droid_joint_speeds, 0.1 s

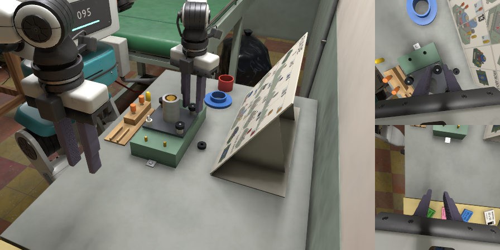R joints 133 51 -124 93 -65 91 114, 469 -321 188, 0 0 -100, 99 17 0, 35. L joints 119 18 -119 93 -62 71 149, 464 72 93, 0 0 -100, 100 -7 0, 35. Torso joints 328. Base. Camera 836 -555 577, -42 68 -61, 84 54 2

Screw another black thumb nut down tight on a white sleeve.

[0.00, 0.00, 0.00, 0.00, 0.00, 0.00, 0.00, 0.73, 0.00, 0.00, 0.00, 0.00, 0.00, 0.00, 0.00, 1.00, 0.000, 0.000, 0.000, 0.00]
